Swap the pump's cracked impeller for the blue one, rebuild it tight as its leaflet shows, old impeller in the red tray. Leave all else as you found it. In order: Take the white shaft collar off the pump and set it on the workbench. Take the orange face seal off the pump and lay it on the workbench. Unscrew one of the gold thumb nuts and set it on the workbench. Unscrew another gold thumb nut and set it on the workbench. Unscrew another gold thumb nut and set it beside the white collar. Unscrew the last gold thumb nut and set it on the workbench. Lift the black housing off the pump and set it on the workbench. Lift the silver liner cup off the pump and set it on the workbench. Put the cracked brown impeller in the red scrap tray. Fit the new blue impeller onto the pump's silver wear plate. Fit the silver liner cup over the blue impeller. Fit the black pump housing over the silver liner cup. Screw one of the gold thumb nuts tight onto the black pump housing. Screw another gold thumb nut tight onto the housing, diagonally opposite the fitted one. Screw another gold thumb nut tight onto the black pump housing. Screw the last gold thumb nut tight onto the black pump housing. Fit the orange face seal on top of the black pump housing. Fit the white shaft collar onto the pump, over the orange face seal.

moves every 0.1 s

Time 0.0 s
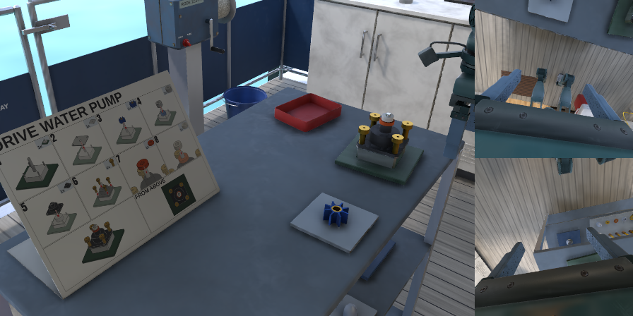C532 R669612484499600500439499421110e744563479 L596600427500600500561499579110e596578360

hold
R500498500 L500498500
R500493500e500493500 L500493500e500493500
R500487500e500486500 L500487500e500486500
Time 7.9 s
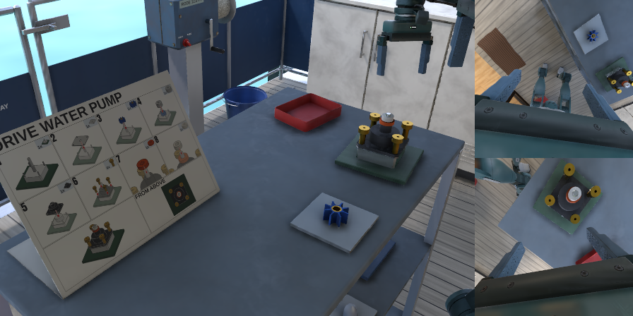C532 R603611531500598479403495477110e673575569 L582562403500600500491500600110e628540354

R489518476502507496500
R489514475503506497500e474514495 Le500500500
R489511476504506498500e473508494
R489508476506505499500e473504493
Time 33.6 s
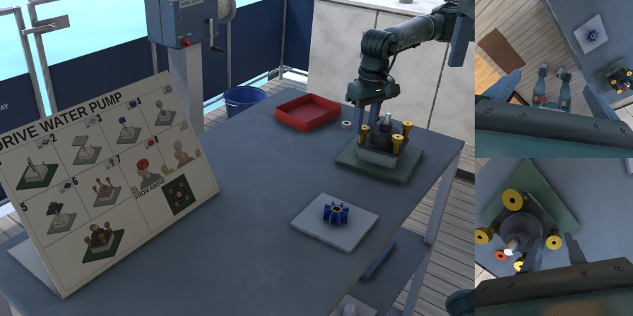C532 R578637506499600499408499460038e636584555 L582562403500600500491500600110e628541354

R500500500500560500500
R500500500500560501500
R500501500500559500500
R500500500500559500500
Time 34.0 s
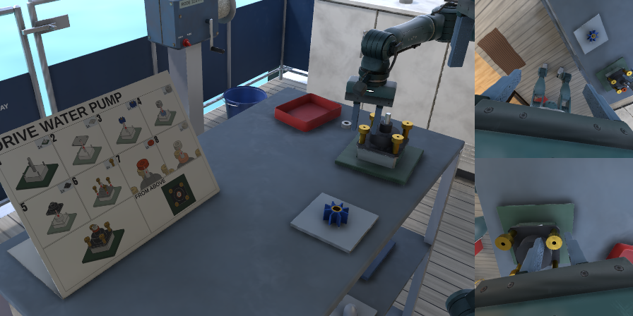C532 R578637506499600499412500547038e636584555 L582562403500600501491499600110e628541354

R500500500500560500500e501498501
R500500500500560500500
R500500500500560500500
R500500500500559500500
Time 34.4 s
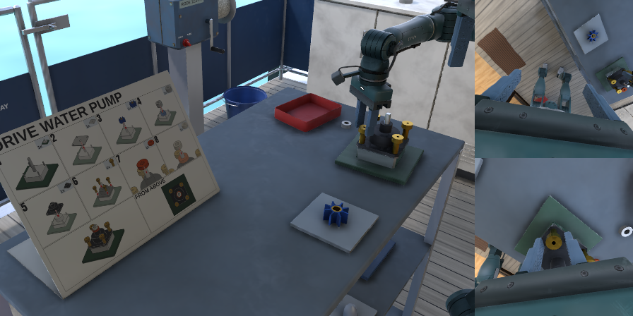C532 R578637506499600499482501598038e636584555 L582562403500600500491499600110e628540354

R500500500500560500500
R500500500501560500500
R500500500501560500500e498498499
R500500500500560500500
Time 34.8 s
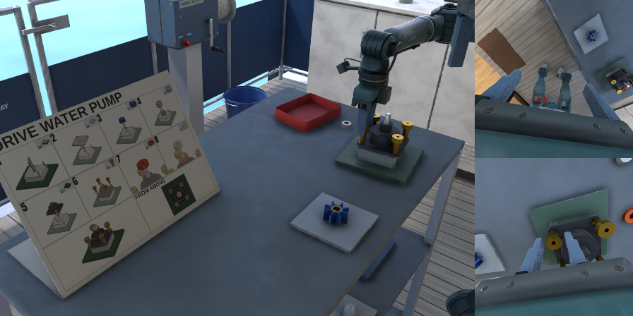C532 R578637506500600500565500576038e636584555 L582562403500600500491500600110e628541354

R500500500500559501500
R500500500500560500500
R500500500500560500500
R500501500500555500478
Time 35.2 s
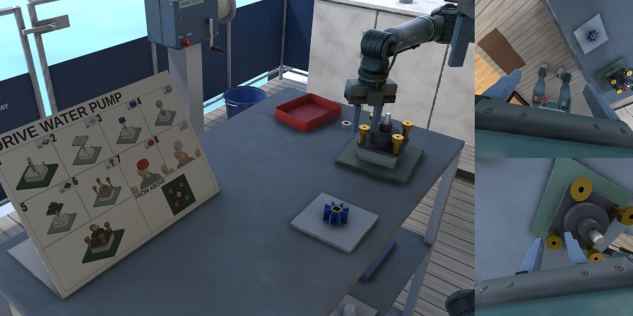C532 R578637506499600500600500496038e636585555 L582561403500600500491500600110e628541354

R500500499500535500500
hold
R500500500500502500500
hold
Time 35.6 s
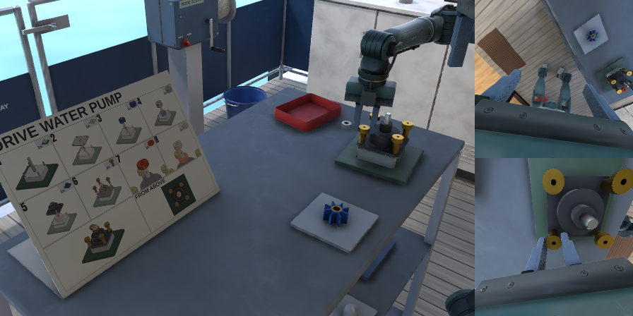C532 R578637506500600500594500466026e636585555 L582562403500600500491500600110e628541354

hold
R500500500500495500500
R500500500500475500500e501496501
R500500500500453500500
